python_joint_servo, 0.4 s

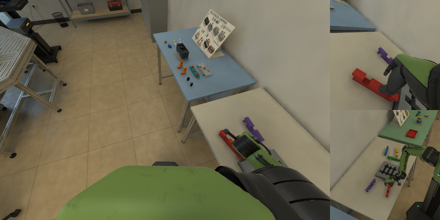R joints -35 53 133 -87 95, 294 -398 937, 3 -6 -100, 52 -85 7, 19, tips 15 23 124, 15 71 126, 6 43 74, -10 40 66. Torso joints 815. Base. Camera 118 1 1554, 51 1 -86, 2 -100 0
arm.servo_j([-0.618, 0.924, 2.314, -1.523, 1.649])
arm.gripper.move(0.019)
arm.move_thumb(0.015, 0.023, 0.124)
arm.move_index(0.015, 0.071, 0.126)
arm.move_middle(0.006, 0.043, 0.074)
arm.move_ring(-0.010, 0.040, 0.066)
torso.move(0.815)
base.move(0.000, 0.000, 0.000)

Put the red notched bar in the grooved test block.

arm.servo_j([-0.618, 0.912, 2.300, -1.505, 1.644])
arm.move_index(0.015, 0.071, 0.125)
arm.move_middle(0.006, 0.043, 0.075)
